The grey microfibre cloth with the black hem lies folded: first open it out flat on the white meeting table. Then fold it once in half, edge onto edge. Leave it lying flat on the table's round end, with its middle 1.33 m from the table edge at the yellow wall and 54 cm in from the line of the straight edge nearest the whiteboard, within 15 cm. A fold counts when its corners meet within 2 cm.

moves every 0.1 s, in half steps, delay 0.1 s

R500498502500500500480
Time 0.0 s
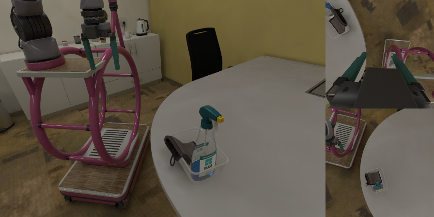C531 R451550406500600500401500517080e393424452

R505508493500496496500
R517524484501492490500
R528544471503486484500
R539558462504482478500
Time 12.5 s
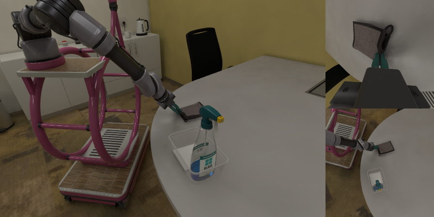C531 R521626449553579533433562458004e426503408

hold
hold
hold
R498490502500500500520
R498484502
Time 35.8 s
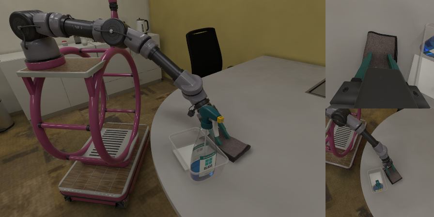C531 R560625389546571447424500435044e455529458

hold
hold
R494480505
R491460507498500500520
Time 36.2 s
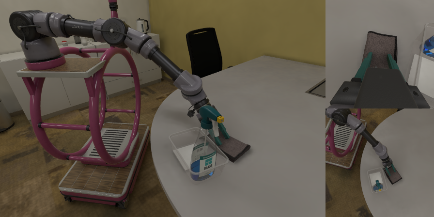C531 R560625389546571447424500435044e456529459

R486440505496502498500
R480434500494504497500
R471416495491506495500
R463404489489508493500
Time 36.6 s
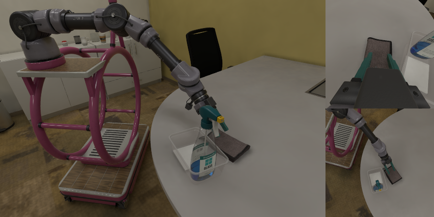C531 R556613389546568443423500436053e458517466

R459396488487510491500
R459398488487510491500
R461398489487510491500
R461398487487510491500
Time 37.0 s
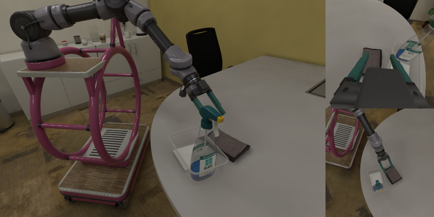C531 R548592386547560435419499441064e458503481

R461398487487508491500
R456404484487508491500
R453418468485512491500
R447436450481516490500
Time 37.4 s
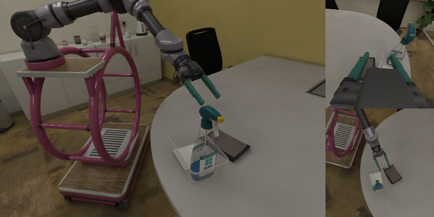C531 R540572383546551427416500446064e456495495

R442456433477518488500
R441468429477518488500
R452476438481514490500
R468482457485510493500
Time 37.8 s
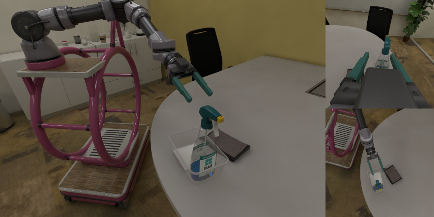C531 R528564369540536416410500457064e457506502

R482490480
R491496495496502498500
hold
hold
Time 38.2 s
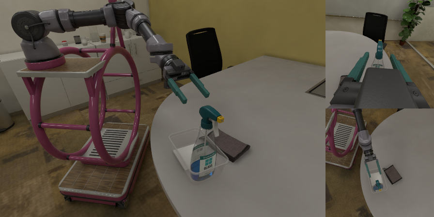C531 R526562365538531413408500460064e458514503

R503502486
R509508469
R512514459
R515514461
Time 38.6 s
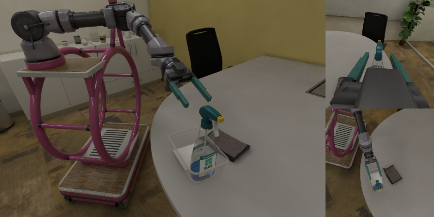C531 R527564361538531413408500460064e458515500

R513512463
R511508467
R511506471
R510506477
